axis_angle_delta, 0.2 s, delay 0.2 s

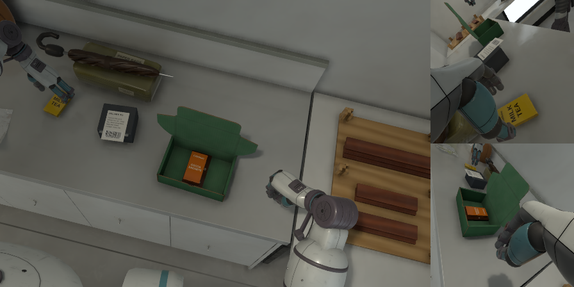R 424 -490 201, 11 8 -99, 78 61 13, 0, tips 20 50 152, 30 64 155, 6 64 154. L 766 286 75, 2 -3 -100, 34 94 -3, 80, tips 21 -8 153, 30 -108 154, 5 -108 154. Base. Camera 31 -229 1342, 43 -5 -90, 7 -99 9

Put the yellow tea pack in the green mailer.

right position: 0.0 0.0 0.0; thumb: 0.1 0.2 0.0; index: 0.0 -0.2 0.0; middle: 0.0 0.0 0.0
left position: -0.2 0.0 -5.2; rotation: 0.69 -0.73 0.00 0.5; gripper: 8.0; thumb: 0.0 0.0 0.0; index: 0.0 0.0 0.0; middle: 0.0 0.0 0.0
base: 0.0 0.0 0.0
